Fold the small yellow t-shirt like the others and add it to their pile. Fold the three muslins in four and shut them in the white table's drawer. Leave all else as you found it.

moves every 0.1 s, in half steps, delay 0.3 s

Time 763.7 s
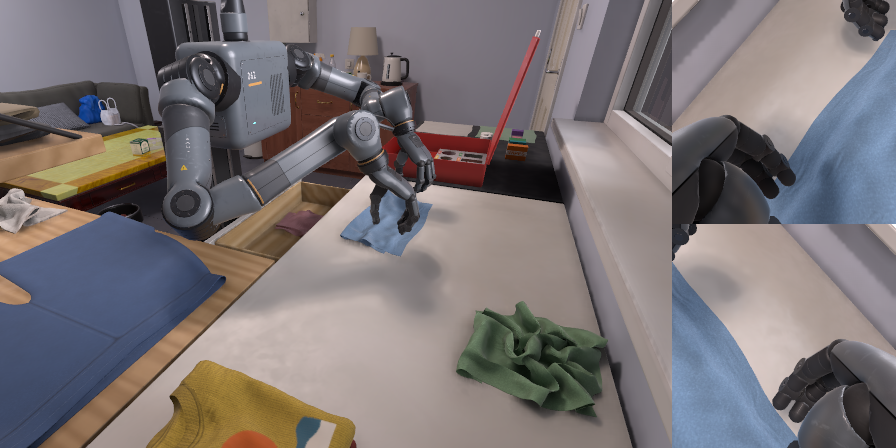C528 R536592427487599502599513496040t516519624i526576624m506576625r485576621e438574401 L556593482491599509435487575040t516481624i526425625m506425625r485424621e532548587

R506496499501466495500m500501500 L485496509493534497500i500499500m500499500
R506496499501466495500t501498500i500502500m500502500r500502500 L484496512495532499500t500501500i500498500r500498500e493476523
R505496497501466495500r500501500 L484494512496532498500m500499500r500499500
R503498498501464495500r500501500 L485494509496534498500t501502500m500499500r500499500
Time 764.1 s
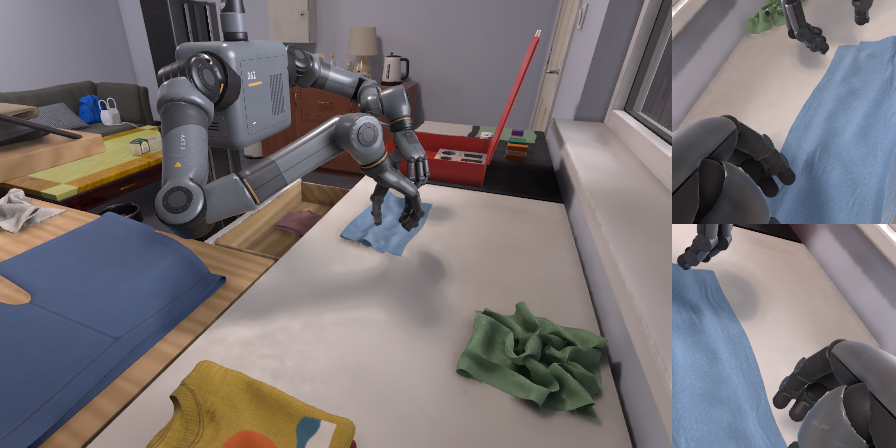C528 R537592427491600500597509523043t516517624i526576624m506577625r485577621e437572398 L553592484495600507457492590043t516483624i526424625m506423625r485423621e530545592

R503498498500464493500t500499500r500501500 L485496509496534498500i500499500m500499500r500499500
R507496500500466493500t500499500i500501500m500501500 L484496508495534499500t500502500i500499500m500498500
R508498509501466497500r500501500 L479498496496534500500m500499500r500499500
R510500520502464499500t500498500i500502500m500502500r500502500 L476502484497534499500i500499500m500499500r500498500
